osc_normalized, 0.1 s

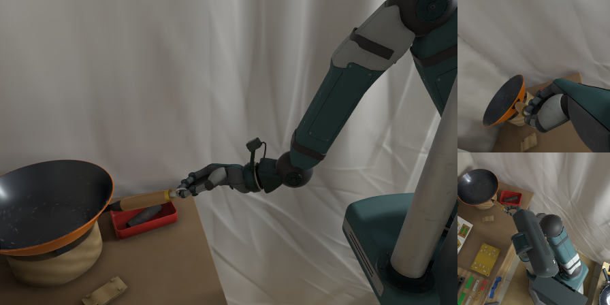R 176 543 1005, -37 90 -22, 91 30 -29, 4, tips 14 37 123, 23 52 123, 6 61 125. Base. Camera -425 505 1468, 85 -8 -52, -9 -100 1

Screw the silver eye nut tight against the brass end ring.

[0.000, 0.000, 0.000, 0.000, 0.000, 0.000, 1.00, 0.000, 0.000, 0.000, 0.000, 0.000, 0.000, 0.000, 0.000, 0.000, 0.000, 0.000, 0.000]
